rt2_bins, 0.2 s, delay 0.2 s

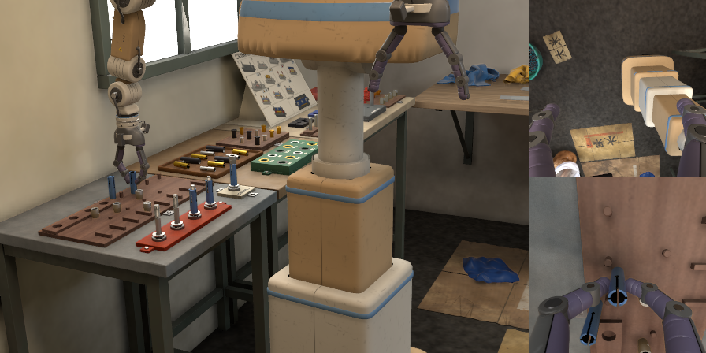R -13 -635 41, 0 0 -100, -8 100 0, 13, tips 0 -15 145, 0 14 146. L 294 284 415, 0 0 -100, 0 -100 0, 126, tips 0 75 146, 0 -74 147. Base. Camera 1383 713 641, -79 -53 -30, -54 84 -3

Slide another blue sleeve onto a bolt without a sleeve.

0 133 137 143 128 128 128 254 128 128 128 128 128 128 128 128 128 128 128 128 0 128 128 128 128 128 128 128 128 128
